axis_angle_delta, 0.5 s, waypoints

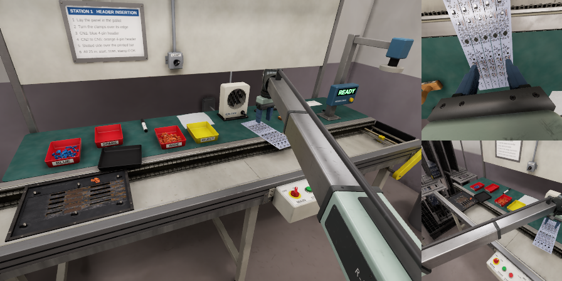R 1087 424 63, 0 0 -100, -79 61 0, 57. Camera -52 264 566, 81 31 -50, 38 -92 4

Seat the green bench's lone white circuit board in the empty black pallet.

position: 1.4 0.7 -4.9; rotation: 0.01 -0.05 1.00 0.5
